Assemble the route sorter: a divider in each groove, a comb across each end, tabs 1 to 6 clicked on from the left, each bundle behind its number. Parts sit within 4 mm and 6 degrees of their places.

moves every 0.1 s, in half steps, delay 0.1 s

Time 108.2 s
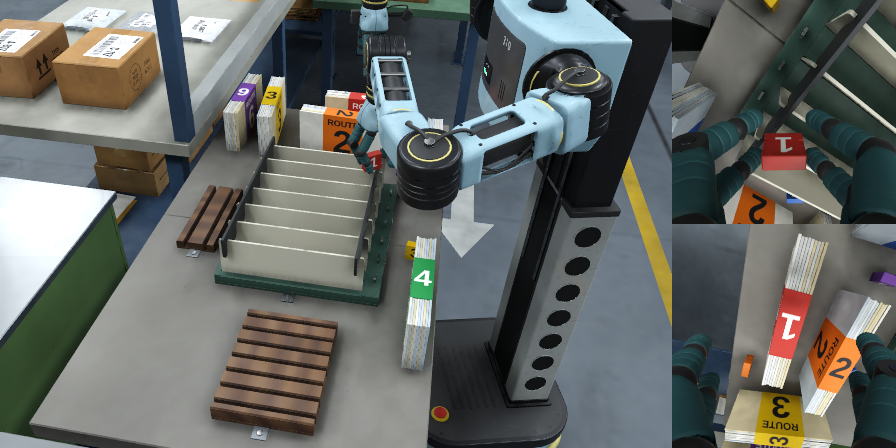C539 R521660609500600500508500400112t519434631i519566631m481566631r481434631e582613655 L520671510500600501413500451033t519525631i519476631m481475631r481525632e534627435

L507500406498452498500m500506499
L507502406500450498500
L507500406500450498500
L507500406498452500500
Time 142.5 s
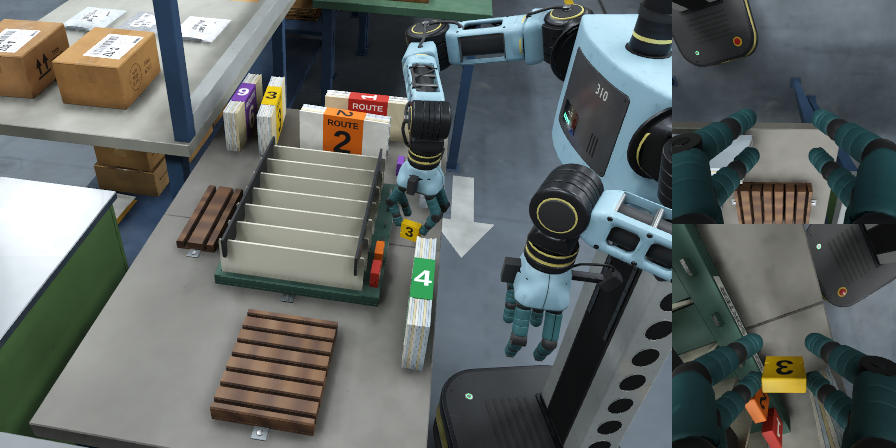C539 R538689490500600500581500441033t519476631i519524631m481526631r481474631e549633566 L562660391500600500483500402043t519530631i519470631m481471631r481530632e629611355

R480492501498580500500m500496499r500504499
R478496501500580500500e498502496
R478498501500580500500e498502494
R478500501500580500500r500504499e498504494
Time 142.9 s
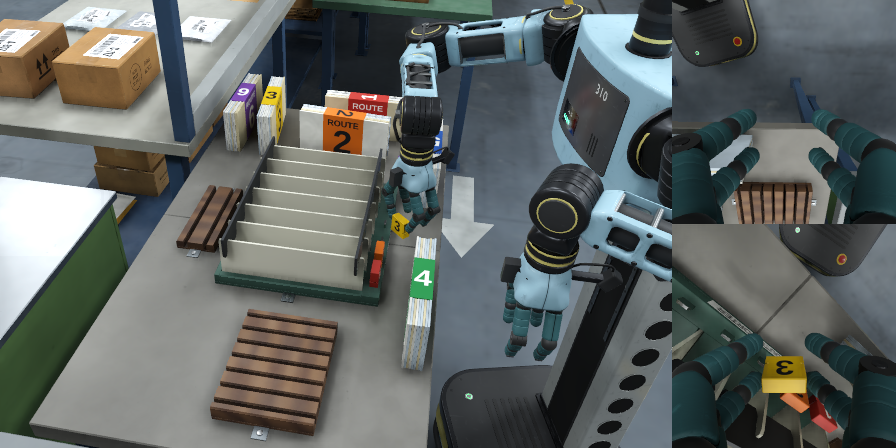C539 R534688490500600500545500411033t519476631i519524631m481526631r481475631e549634565 L562660391500600500483500402043t519530631i519470631m481471631r481530632e629612355

R480500501500580500500m500495499e500506496
R482502501500578502500r500505499
R482508501500566502500
R482512501500550502500
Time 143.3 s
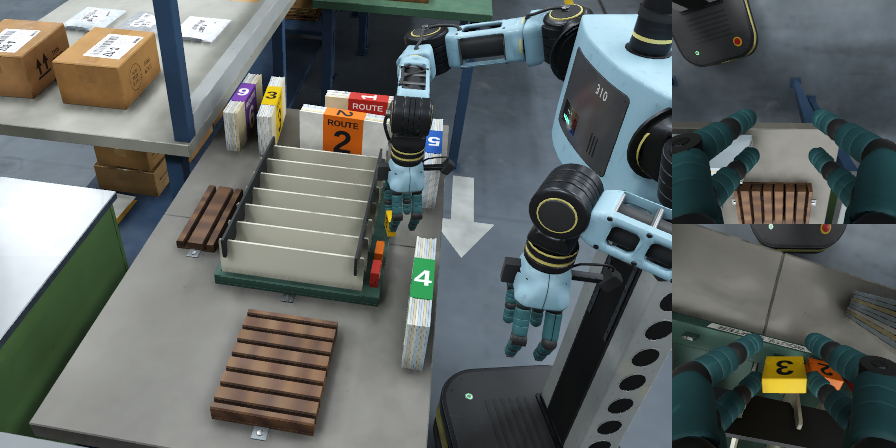C539 R530688490500600500499500400033t519476631i519524631m481526631r481475631e549635564 L562660391500600500483500402043t519530631i519470631m481471631r481530632e629611355

R486510501498530500500
Rm500494499
hold
hold
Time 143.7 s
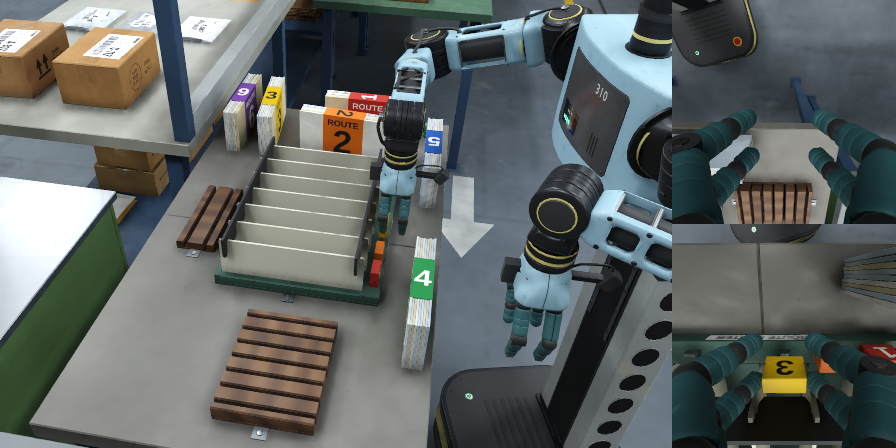C539 R528690490500600500482500402033t519476631i519524631m481525631r481475631e549636564 L562660391500600500483500402043t519530631i519470631m481471631r481530632e629611355

Rr500506498
hold
R502506502
R502516502502498500500m500494498
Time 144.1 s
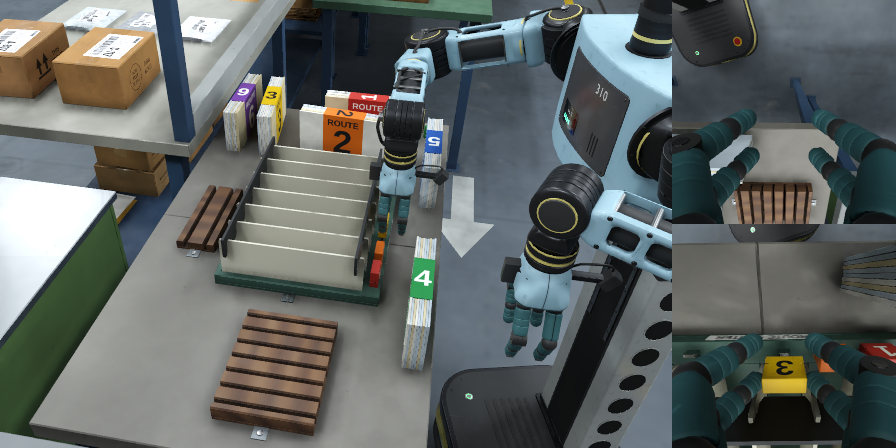C539 R528690490500600500482500402033t519476631i519524631m481525631r481475631e549636564 L562660391500600500483500402043t519530631i519470631m481471631r481530632e629611355

R502524502m500493498
R502522502
R502516502
R502514502
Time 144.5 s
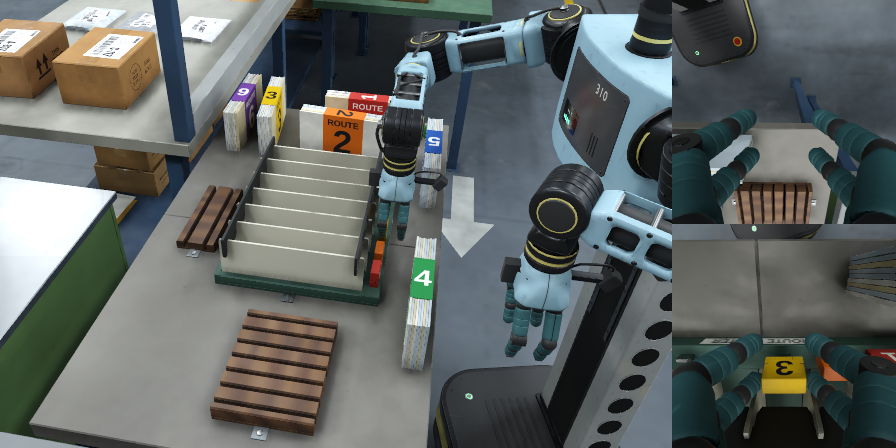C539 R528694490500600501483501402033t519476631i519524631m481525631r481475631e549637563 L562660391500600500483500402043t519530631i519470631m481471631r481530632e629611355

R502510502
R502506502r500507499
hold
hold
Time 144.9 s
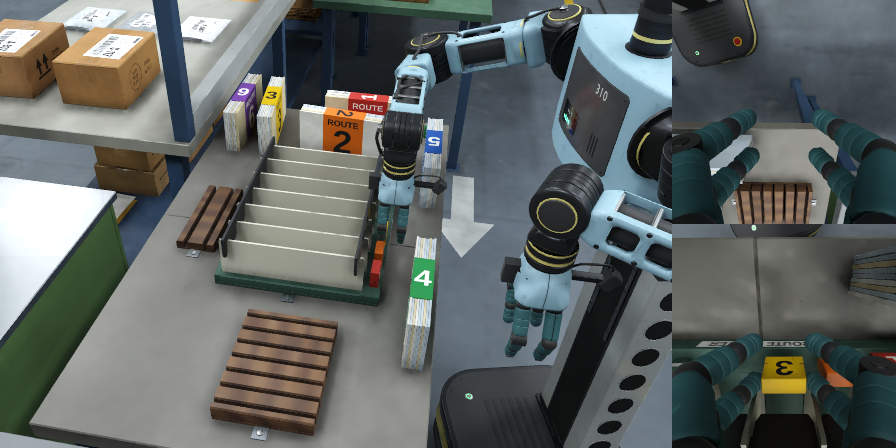C539 R528695490500600501483501402033t519476631i519524631m481525631r481475631e549638563 L562660391500600500483500402043t519530631i519470631m481471631r481530632e629611355

Rm500493499
hold
hold
R502500502
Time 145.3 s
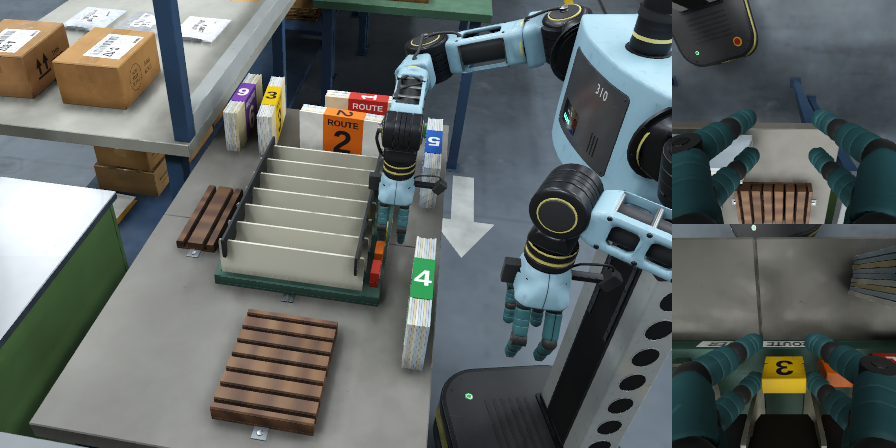C539 R528695490500600501483501402033t519476631i519524631m481525631r481475631e549638563 L562660391500600500483500402043t519530631i519470631m481471631r481530632e629611355

R502502504t500494500i500505500m500498499r500502499
Rm500499499r500501499
Ri500505500m500500499r500500499
R502500502m500500499
Rm500501499r500499500
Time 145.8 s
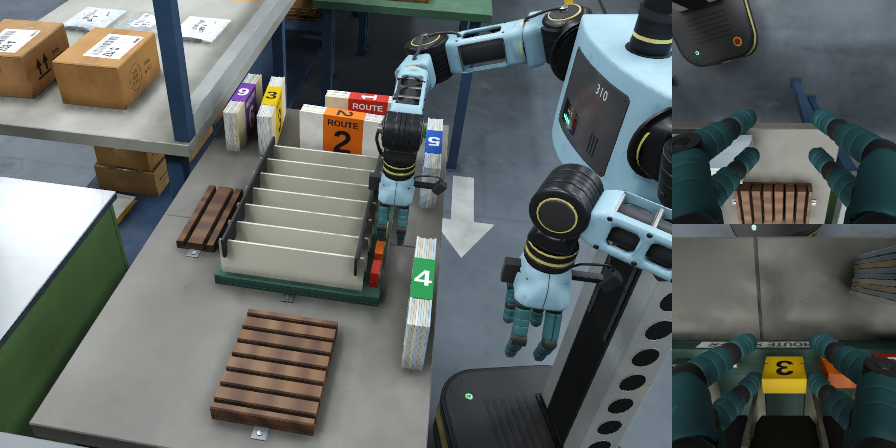C539 R528695490500600501483501402043t519470631i519529631m481526631r481474631e549638563 L562660391500600500483500402043t519530631i519470631m481471631r481530632e629611355

hold
Rm500501500r500498500
Rm500502501r500497500
Rm500503501
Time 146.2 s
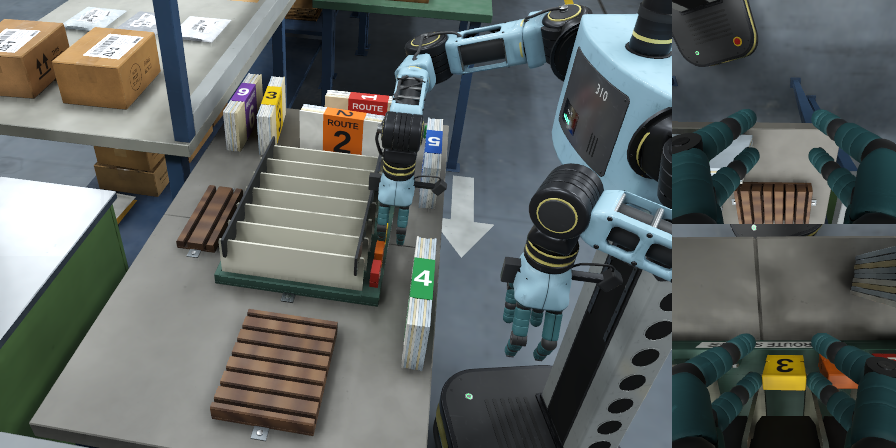C539 R528696490500600501482501402044t519470631i519530631m481528630r481472631e549638563 L562660391500600500483500402043t519530631i519470631m481471631r481530632e629611355

hold
hold
R502478502
R504462506
R507464528
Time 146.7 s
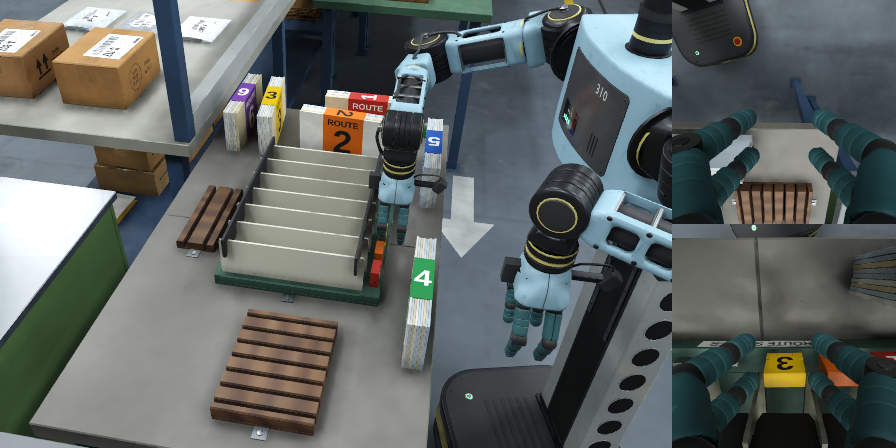C539 R528693490500600500483500402044t519470631i519530631m481529631r481471631e549637564 L562660391500600500483500402043t519530631i519470631m481471631r481530632e629611355

R511482553500500502500
R511502549
R508516530
R503528510
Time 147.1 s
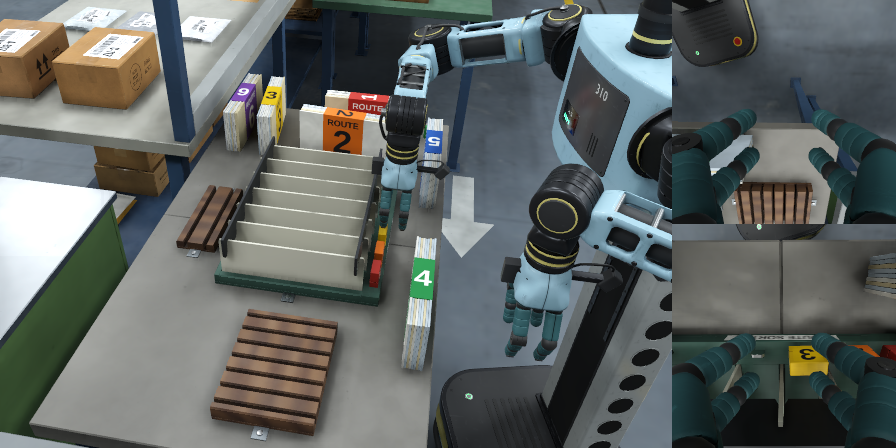C539 R529692497499600500482500402044t519470631i519530631m481530631r481471631e552636570 L562660392500600500483500402043t519530631i519470631m481471631r481530632e629611355

R500530502
R500524502
hold
hold
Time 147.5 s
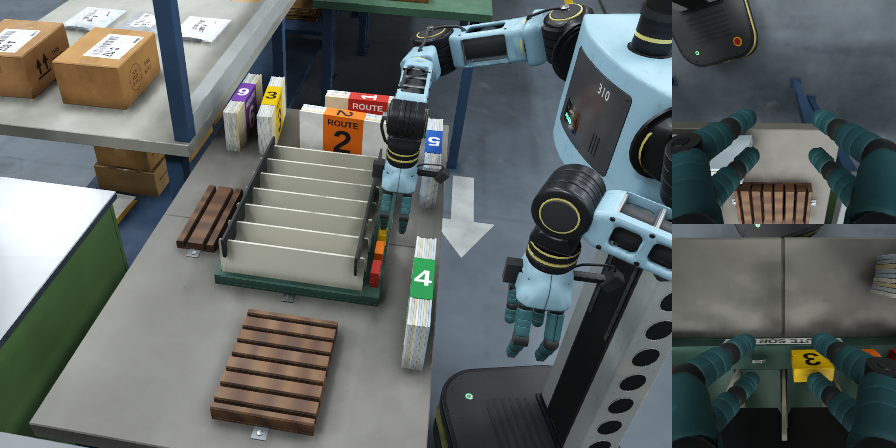C539 R529694496498600499483498402044t519470631i519530631m481528629r481471631e552637571 L563660391500600500483500402043t519530631i519470631m481471631r481530632e629611355

R502518506502502496500m500503503
Rm500503503
Rm500504504
R502504504
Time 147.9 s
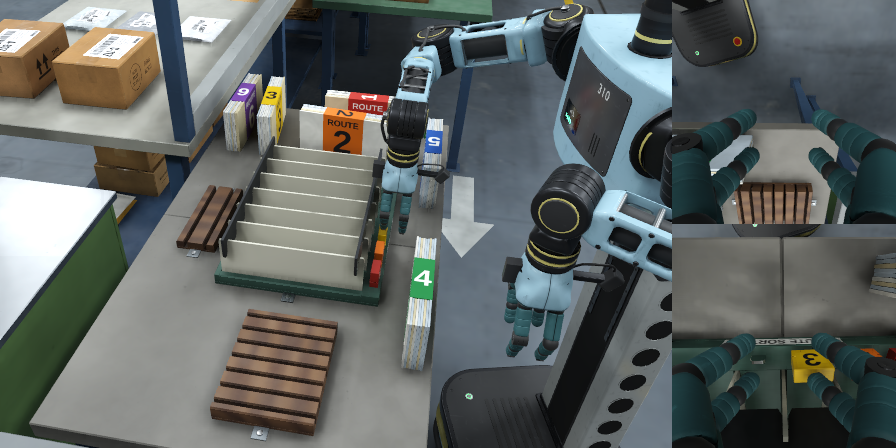C539 R529694497498600498482497402044t519470631i519530631m481528629r481471631e553637571 L563660391500600500483500402043t519530631i519470631m481471631r481530632e629611355

R502482504
R501456510m500504504
R505424518e493464510
R514412539502504500500t500498500i500503500m500502499r500497500e504456530
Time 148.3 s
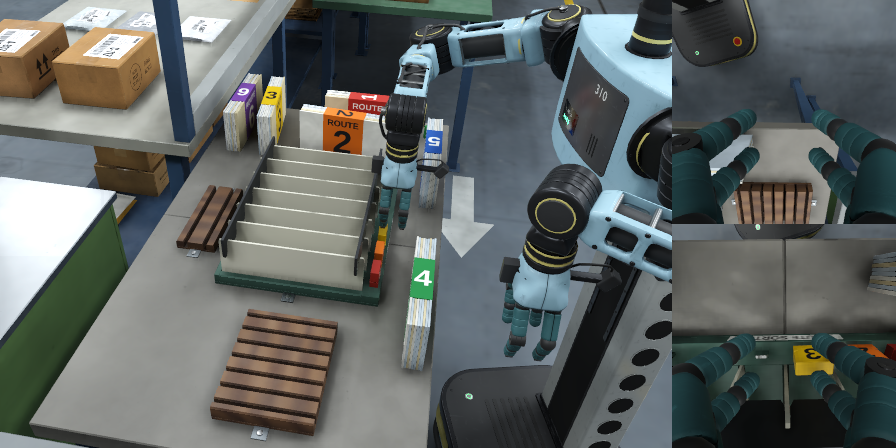C539 R529688498499600499482499402044t519470631i519530631m481532633r481471631e552635572 L562660391500600500482500402043t519530631i519470631m481471631r481530632e629612355

R521418563502512500500m500501498
R525436587504522502500t500498500m500500498
R528456608504532504500
R532474622504538504500m500500499
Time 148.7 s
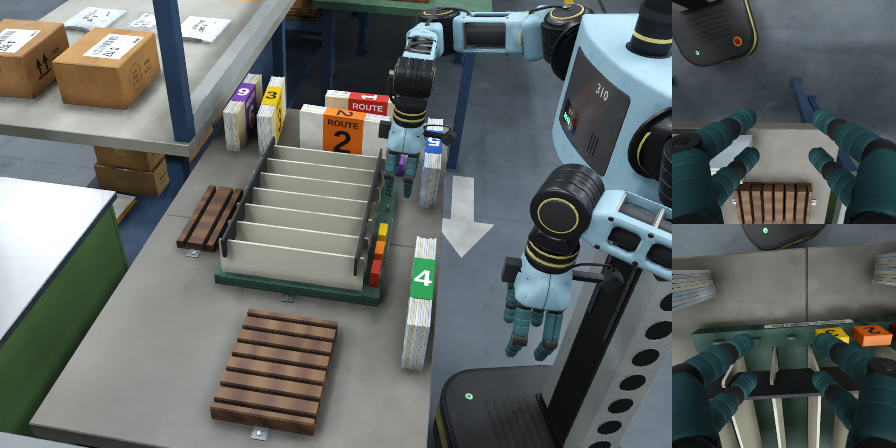C539 R533676510497600500471499404048t519468631i519532631m481532632r481468631e558629583 L562660391500600500483500402043t519530631i519470631m481471631r481530632e629611355

R535486630504540504500
R537494632504540504500
R537498634504540504500
R537498634504538504500
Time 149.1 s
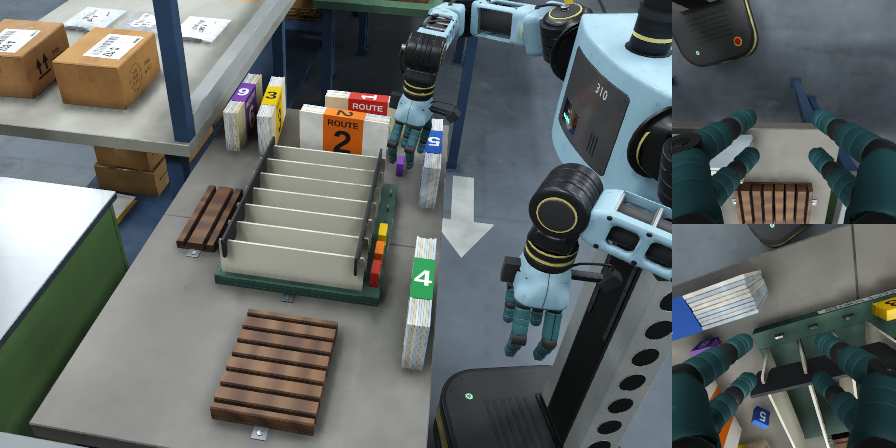C539 R538674532494600502450499413048t519468631i519532631m481533631r481468631e576624599 L562660392500600500483500402043t519530631i519470631m481471631r481530632e629611355

R539500634506538504500
R541500632506538504500
R543500632506538502500
R547498631504538502500e645448516
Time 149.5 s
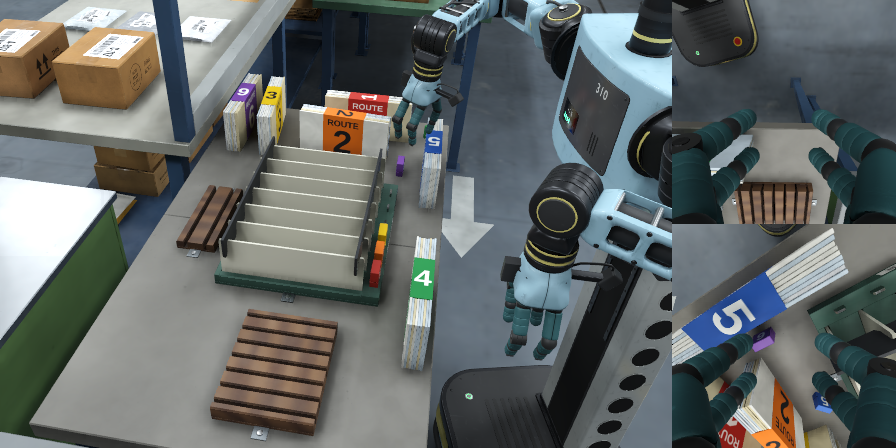C539 R545674555492600506432499427048t519468631i519532631m481533631r481468631e600615609 L562660392500600500483500402043t519530631i519470631m481471631r481530632e629611355

R551498627506538502500
R553500625506538504500
R558500623506536502500
R560506621506538502500
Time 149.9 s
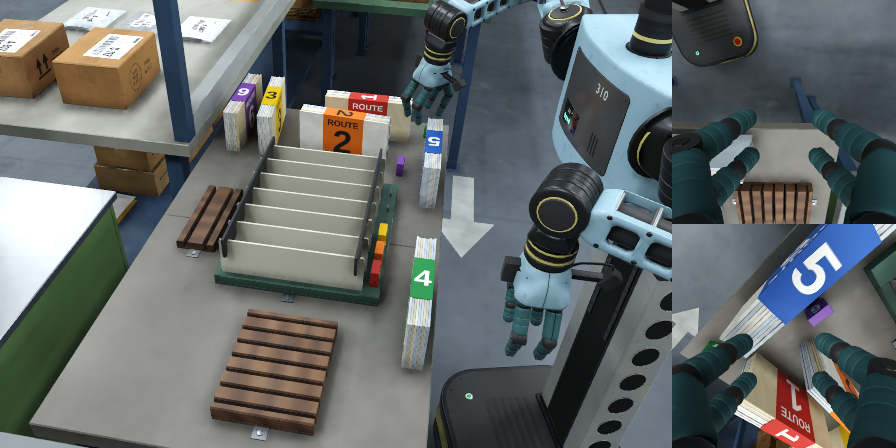C539 R553674577492599510418499443048t519468631i519532631m481533631r481468631e624606607 L562660392500600500483500402043t519530631i519470631m481471631r481530632e629612355

R560518617506540502500
R554540607508538502500e570478472
R547566591506530502500
R536586568504520502500
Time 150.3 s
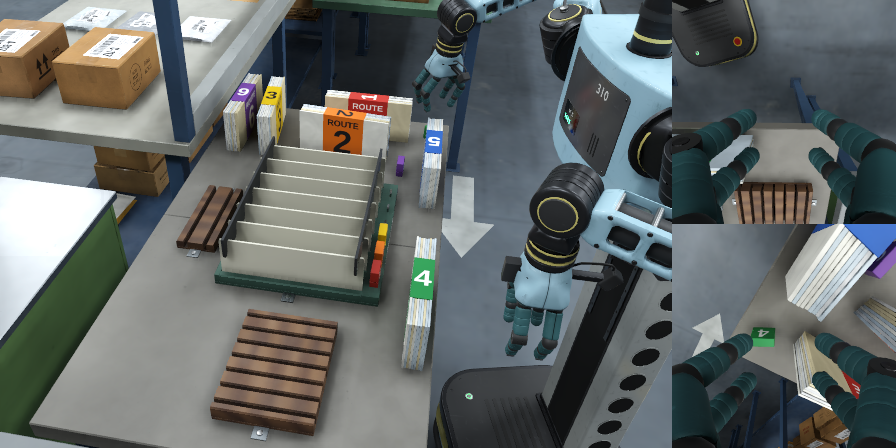C539 R562680596493599514407499462048t519468631i519532631m481533631r481468631e637602602 L562660392500600500483500402043t519530631i519470631m481471631r481530632e629612355

R524600545
R515586523
R506554508
hold
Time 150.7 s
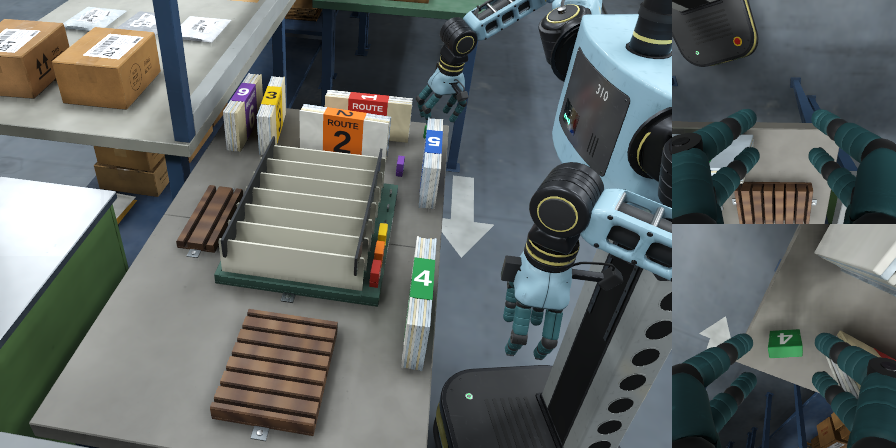C539 R566695602494599515406499467048t519468631i519532631m481533631r481468631e634602603 L562660392500600500483500402043t519530631i519470631m481471631r481530632e629612355

hold
R502500498
hold
hold
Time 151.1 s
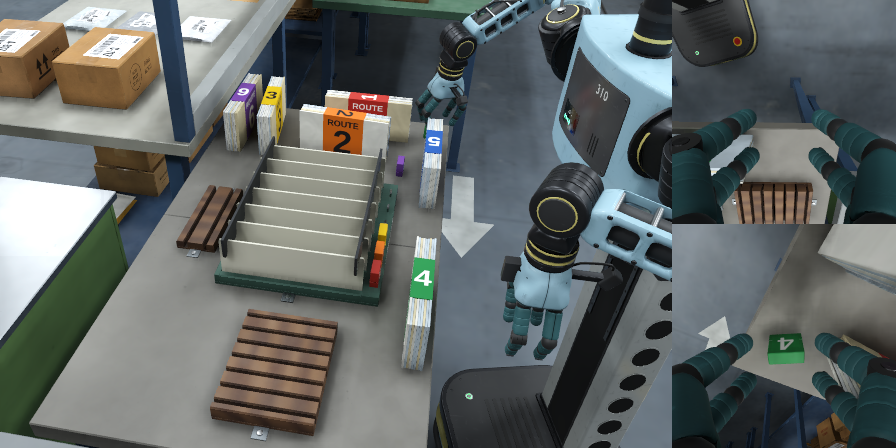C539 R566695602493599516406499466048t519468631i519532631m481533631r481468631e634602604 L562660392500600500483500402043t519530631i519470631m481471631r481530632e629612355

hold
hold
R500500498
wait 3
R500512498500494498500
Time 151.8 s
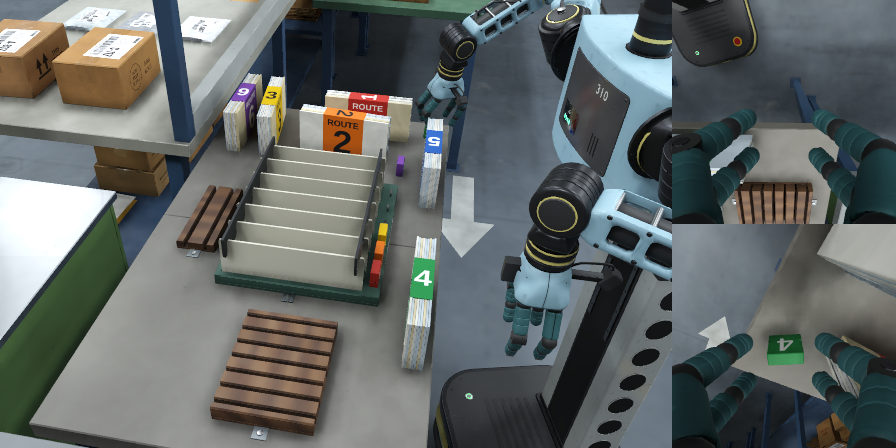C539 R565695602493599516406499466048t519468631i519532631m481533631r481468631e634602604 L562660392500600500483500402043t519530631i519470631m481471631r481530632e629612355

R500526496502490498500
R500542496
R500550498e475516513
R500538500500498500500e483516509
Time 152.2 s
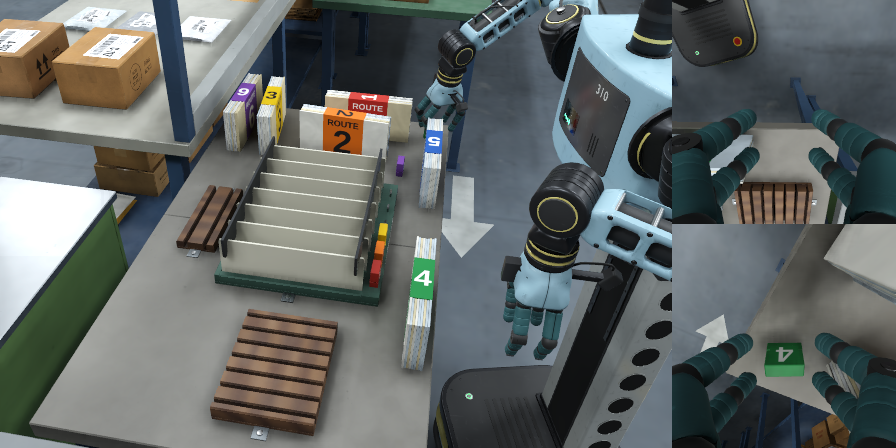C539 R565701601494599516407500462048t519468631i519532631m481533631r481468631e630604605 L562660392500600500483500402043t519530631i519470631m481471631r481530632e629612355

hold
hold
Rt500505500i500495500m500495500r500505501
hold
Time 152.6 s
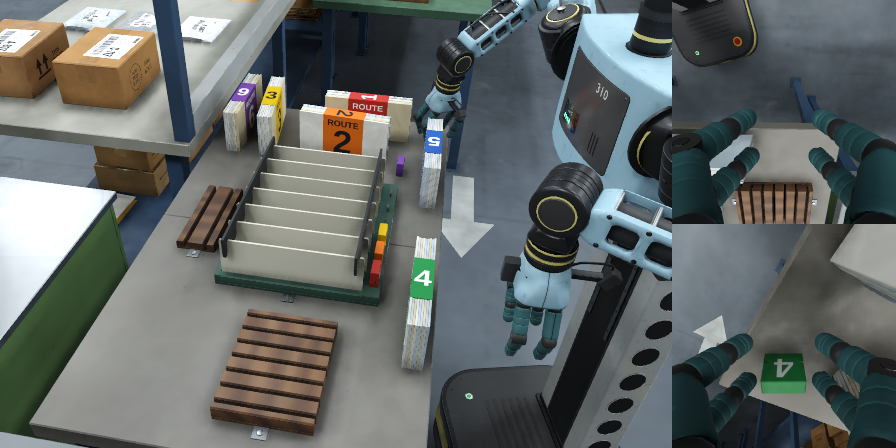C539 R565704601494599516407500462047t519468631i519532631m481532631r481468631e629605606 L562660392500600500483500402043t519530631i519470631m481471631r481530632e629611355

Rt500505500i500495500
Rt500505500i500495500m500495500r500505500
Rt500502499i500496499r500504499
Rt500507498i500489497m500489498r500511497
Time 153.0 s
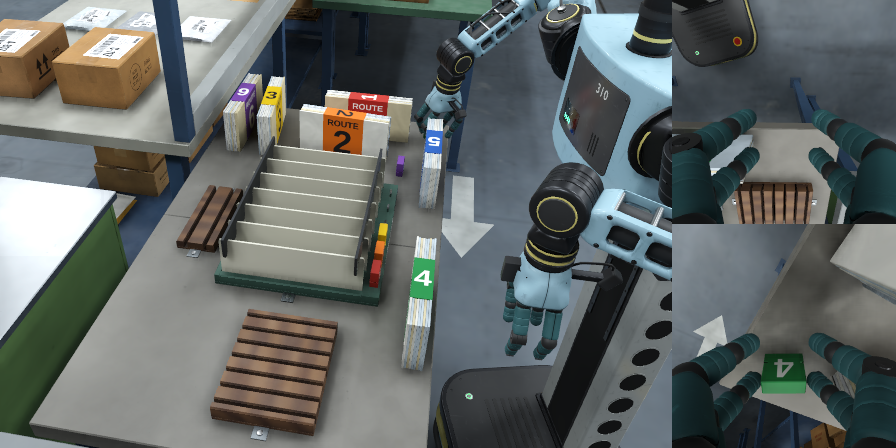C539 R565704601494599516407500462035t519475631i519526631m481527631r481474631e629605606 L562660392500600500483500402043t519530631i519470631m481471631r481530632e629611355

Rt500502499i500496499m500496499r500505499
Rt500506499i500490498m500489497r500511497
Rt500498501i500504501m500499500r500500501
R502492498
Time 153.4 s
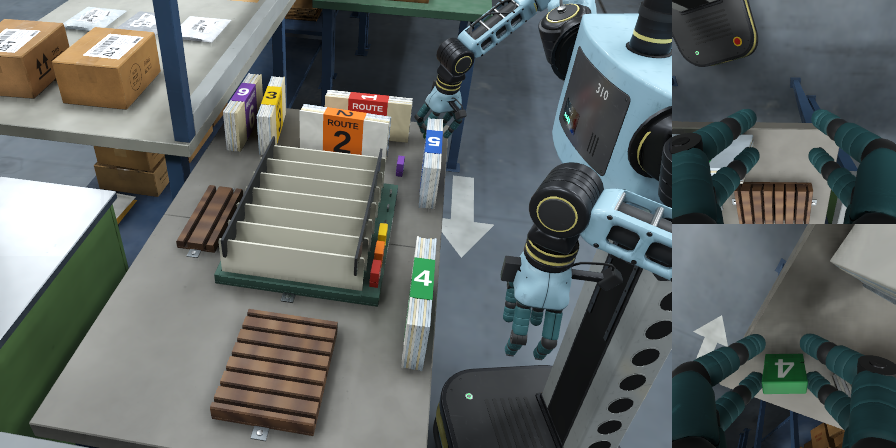C539 R565704601494599516407500462023t519479630i519519629m481525631r481475631e629605606 L562660392500600500483500402043t519530631i519470631m481471631r481530632e629611355

R502480498m500499500
R500450498t500498501i500503501m500498500r500502500
R496420494
R493392486m500497500r500503499
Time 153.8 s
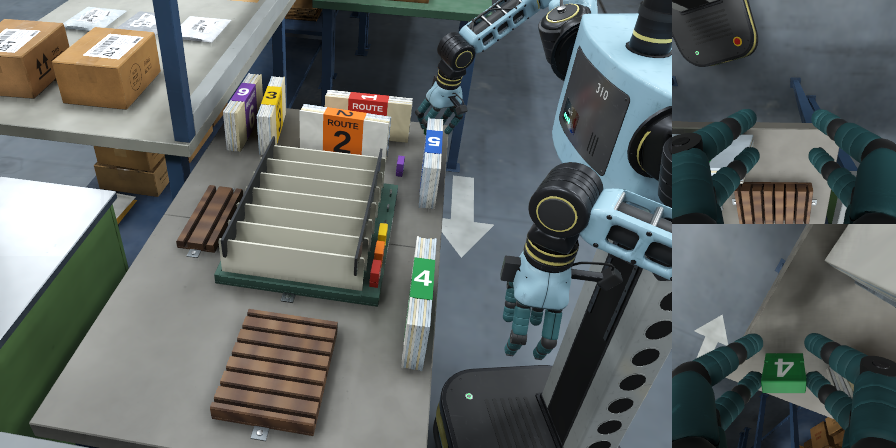C539 R565697601494599516407500462033t519475631i519524631m481526631r481474632e633603604 L562660392500600500483500402043t519530631i519470631m481471631r481530632e629611355

R487380471500498500500e537492484
R477384451500488500500m500497500r500503499
R466398430500476500500r500503499
R453426407500466500500
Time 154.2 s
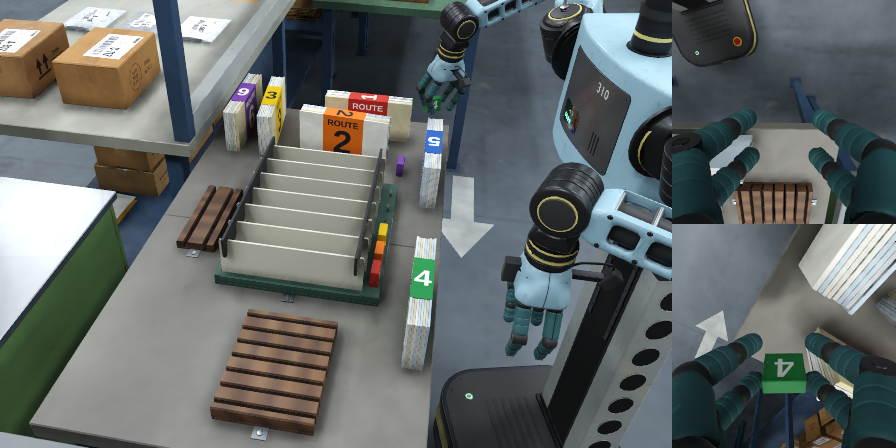C539 R561677593492598516410500457033t519475631i519525631m481526632r481474631e637602603 L562660392500600500483500402043t519530631i519470631m481471631r481530632e629611355

R446454391500462500500m500496499r500504499
R440478381498460498500
R440492377498460498500
R445498373498460500500m500496499r500504499
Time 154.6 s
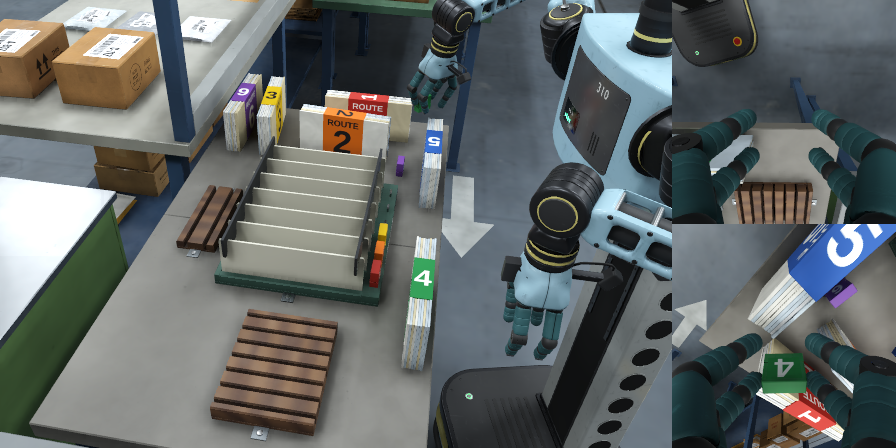C539 R552672574490599514422501438033t519475631i519525631m481525631r481474631e620607608 L562660392500600500483500402043t519530631i519470631m481471631r481530632e629611355

R451500371498460502500
R457500368498462502500m500495499
R461500368500462502500r500505499
R463500366500462500500
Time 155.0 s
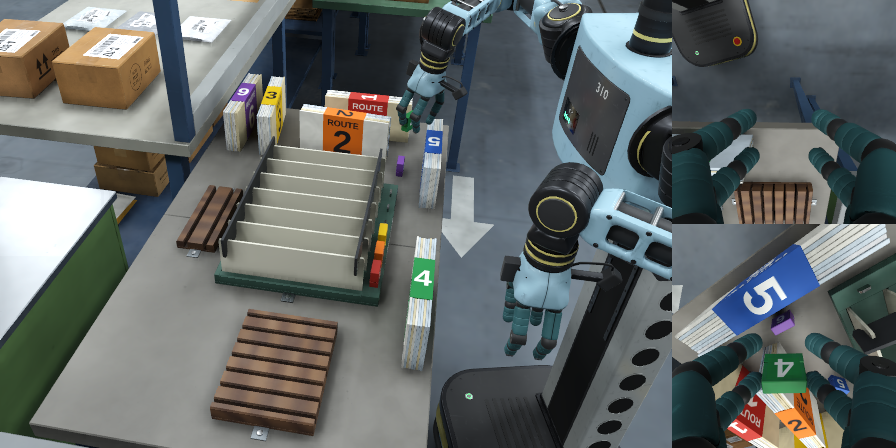C539 R543672552487599511438501421033t519475631i519525631m481525631r481475631e595616608 L562660392500600500483500402043t519530631i519470631m481471631r481530632e629611355

R465500366498460500500
R469500364498460502500e366546429
R471502366498460502500
R473510370498458502500
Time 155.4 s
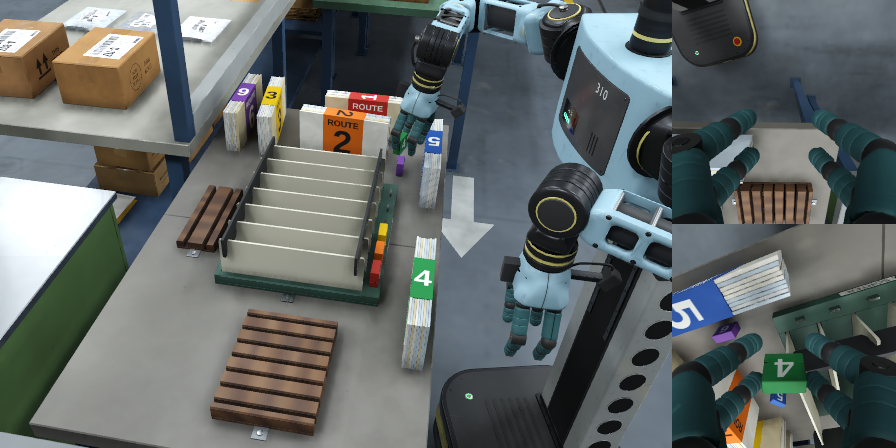C539 R537672529485599508458501409033t519475631i519525631m481525631r481475631e571626596 L562660392500600500482500402043t519530631i519470631m481471631r481530632e629611355

R472522376498456502500m500494498r500506499
R476544389498462500500
R479564405498472502500
R484582431498484502500
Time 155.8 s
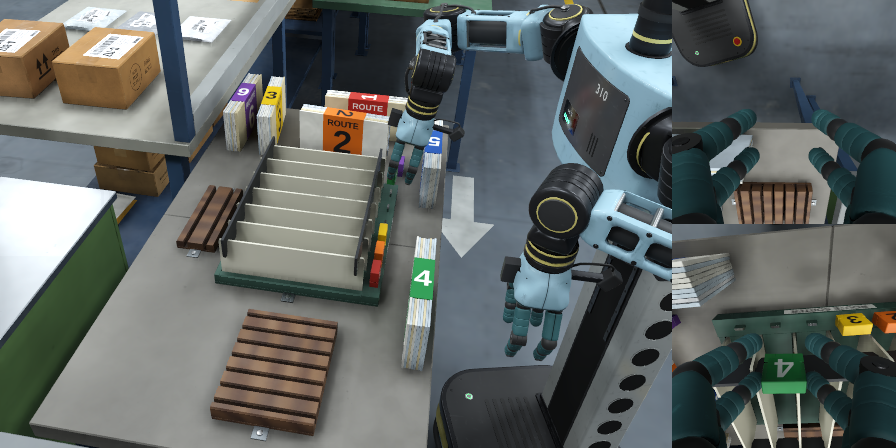C539 R532678509484599504479501402033t519475631i519525631m481525631r481475631e557632581 L562660391500600500483500402043t519530631i519470631m481471631r481530632e629611355

R490590455
R497568480m500494499
R500538496r500507499
hold
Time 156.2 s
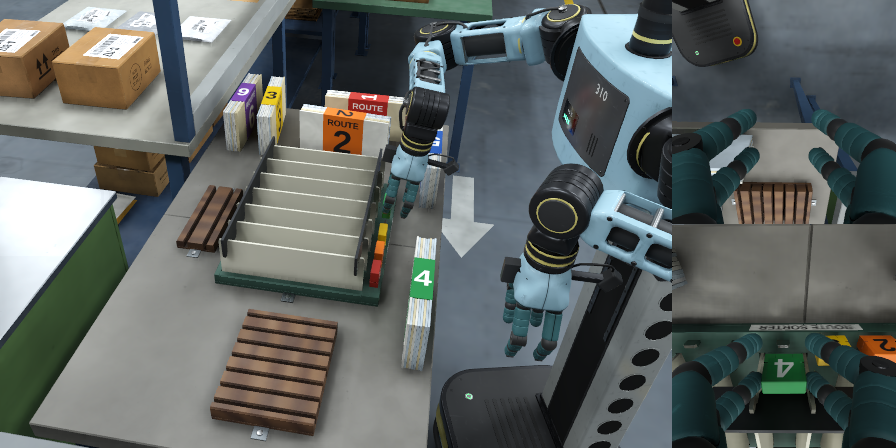C539 R531690503484599504482501402033t519475631i519525631m481525631r481475631e556637576 L562660391500600500483500402043t519530631i519470631m481471631r481530632e629611355

hold
R502500502
Rm500493499
Rr500507498
hold
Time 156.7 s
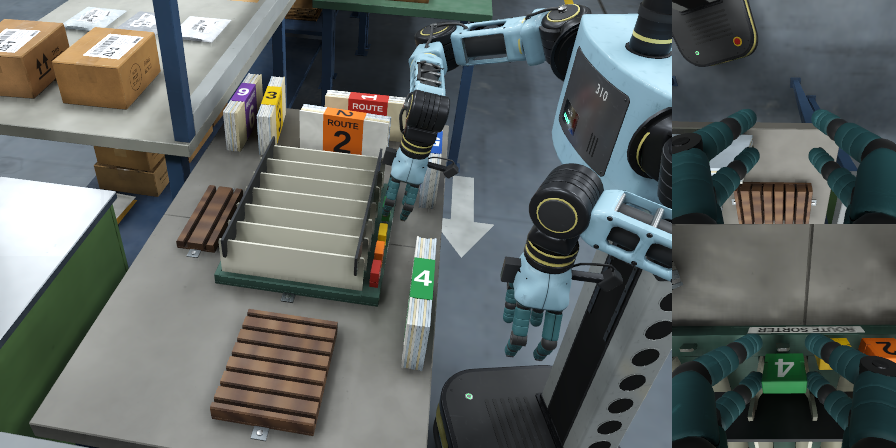C539 R531691503483599503482500402033t519475631i519525631m481525631r481475631e556638576 L562660391500600500483500402043t519530631i519470631m481471631r481530632e629611355

hold
Rm500492498
R502498504
hold
hold
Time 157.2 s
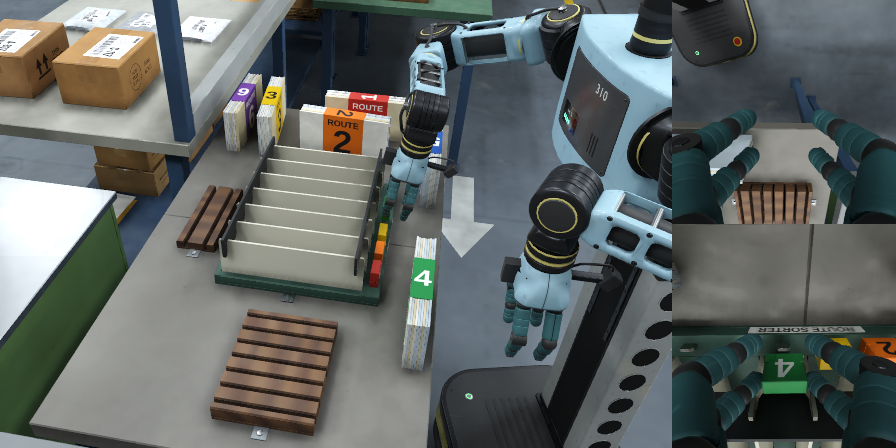C539 R531691503483599503482500402033t519475631i519525631m481525631r481475631e556638576 L562660391500600500483500402043t519530631i519470631m481471631r481530632e629611355

R502500502m500492498
hold
R502506502
R504518502
R504524502m500492498
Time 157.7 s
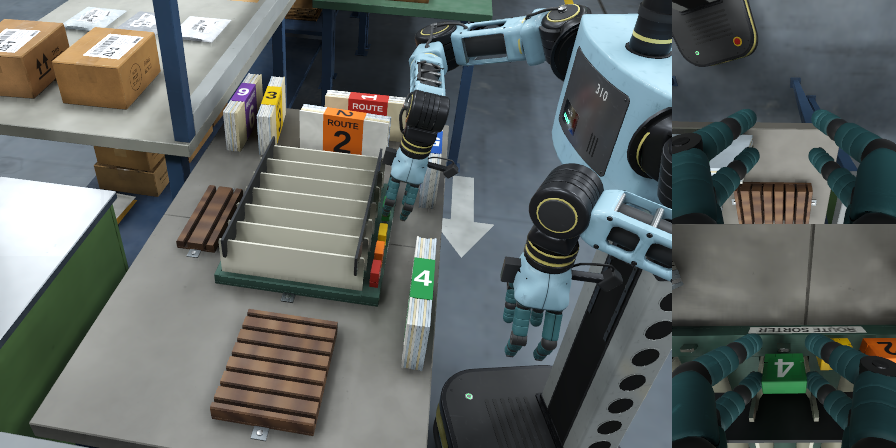C539 R531692503483599503482500402033t519475631i519525631m481525631r481475631e556638576 L562660391500600500483500402043t519530631i519470631m481471631r481530632e629611355

R502522502
R502516502m500491498r500508498
R502514502
R502510502
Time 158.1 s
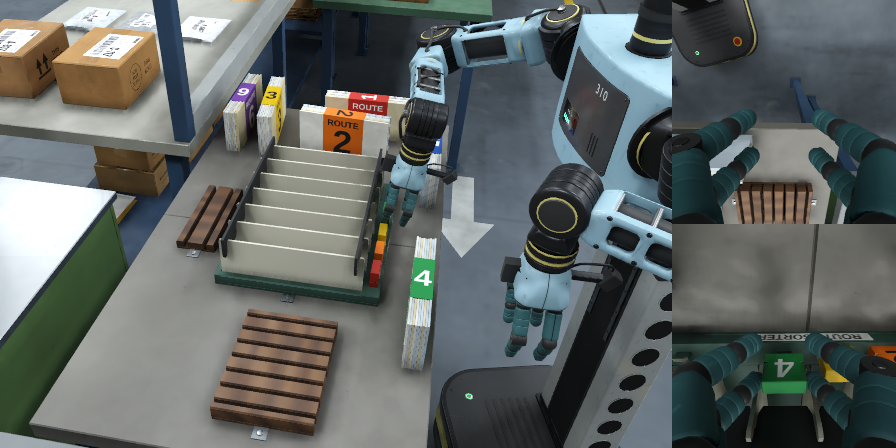C539 R531695503483599503482500402033t519475631i519525631m481525631r481475631e557639576 L562660391500600500483500402043t519530631i519470631m481471631r481530632e629611355

hold
hold
hold
R500502502
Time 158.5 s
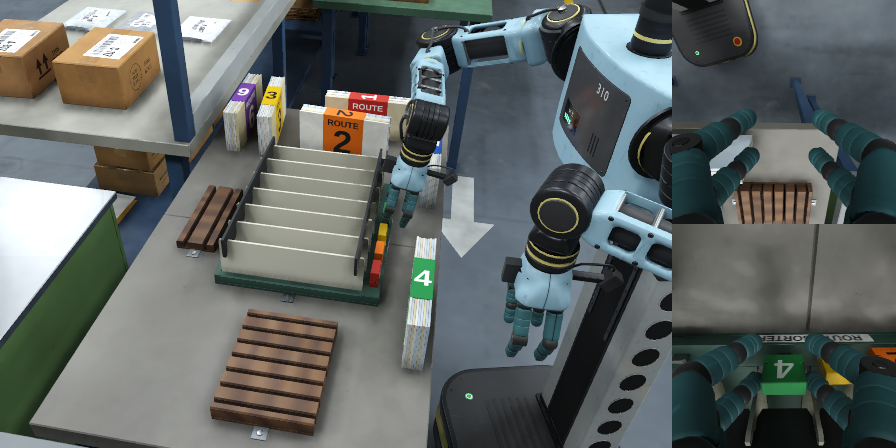C539 R531695503483598503482500402033t519475631i519525631m481524631r481475631e557639576 L562660391500600500483500402043t519530631i519470631m481471631r481530632e629611355

R500498502
R500500502r500509498
R502504502e498496500
R502508502e498496500
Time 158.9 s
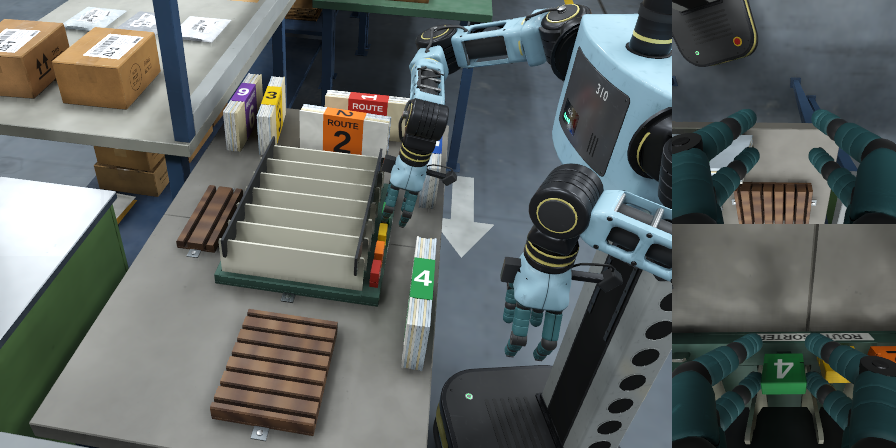C539 R531695503483598503482500402033t519475631i519525631m481524631r481475631e557639576 L562660391500600500483500402043t519530631i519470631m481471631r481530632e629611355

R502508502
R502508502
hold
hold
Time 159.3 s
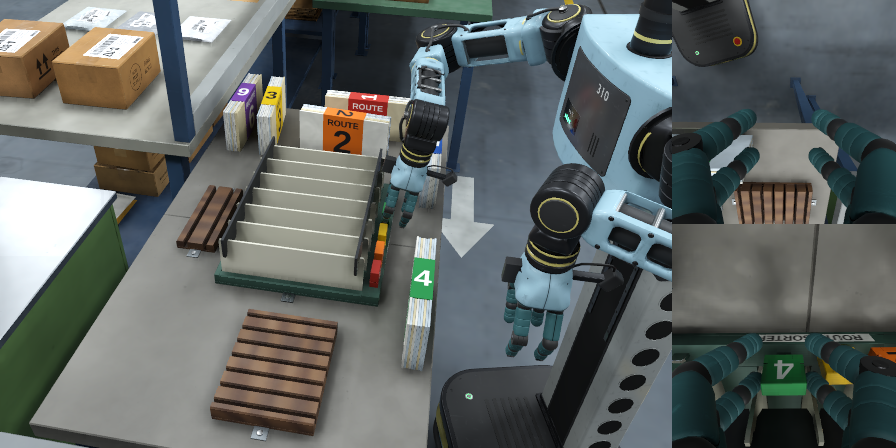C539 R531696503483598503482500402033t519475631i519525631m481524631r481475631e556639576 L562660391500600500483500402043t519530631i519470631m481471631r481530632e629611355

R500488502
R500472502500500500500m500492499
R500470502r500510499
hold
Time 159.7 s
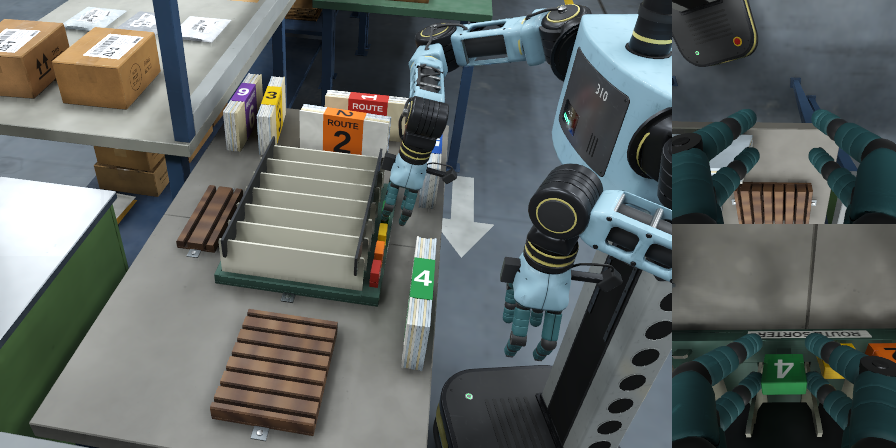C539 R530693503483598503482500402033t519475631i519525631m481525631r481475631e556638577 L562660391500600500483500402043t519530631i519470631m481471631r481530632e629612355

hold
hold
Rm500490498
hold
R502504502m500490497r500509497
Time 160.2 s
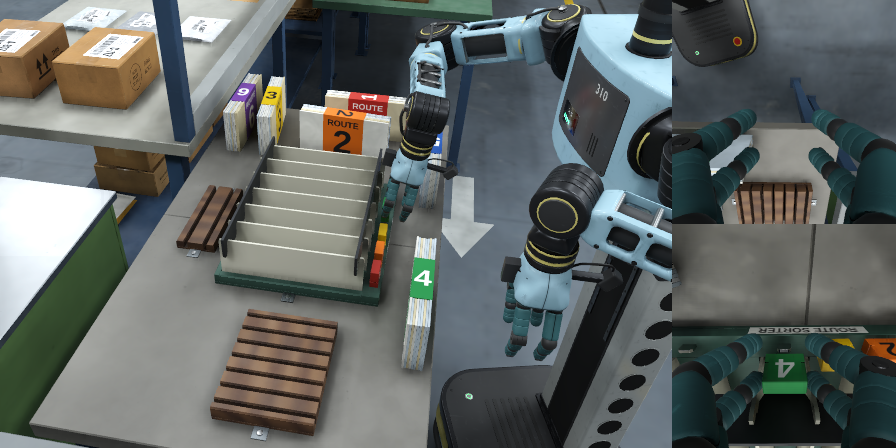C539 R530692503483598503482500402033t519475631i519525631m481525632r481476632e556637577 L562660391500600500483500402043t519530631i519470631m481471631r481530632e629611355

R502514502
R504520502
R502520502m500490497
R502516502
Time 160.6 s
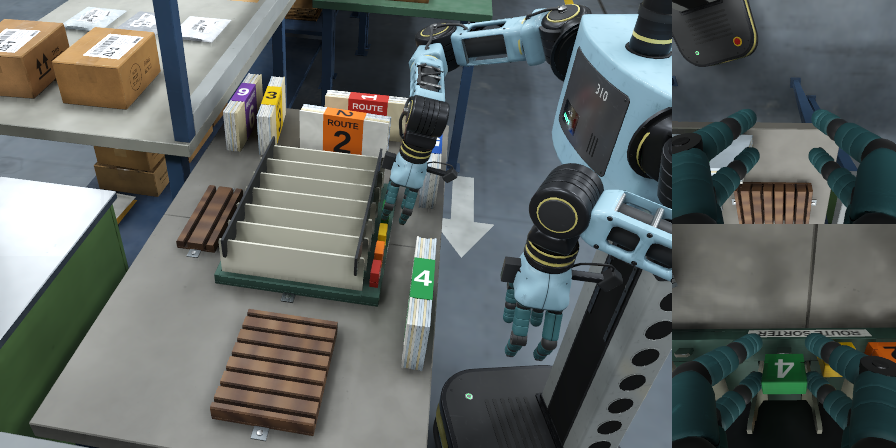C539 R531694503483598503482500402033t519475631i519525631m481525631r481475631e556638576 L562660391500600500483500402043t519530631i519470631m481471631r481530632e629611355

R502514502
R502510502
R502506502500500500500
hold
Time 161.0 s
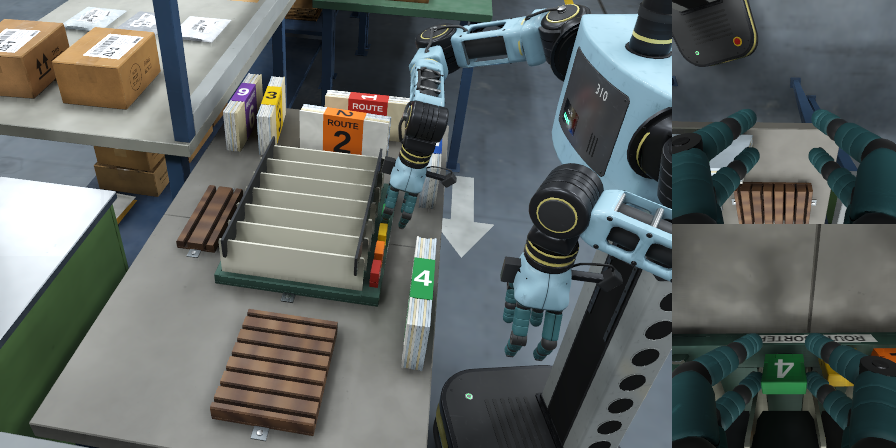C539 R531696504483598503482500402033t519475631i519525631m481525631r481475631e557639576 L562660391500600500483500402043t519530631i519470631m481471631r481530632e629611355

Rr500510497
hold
Rm500490497
hold
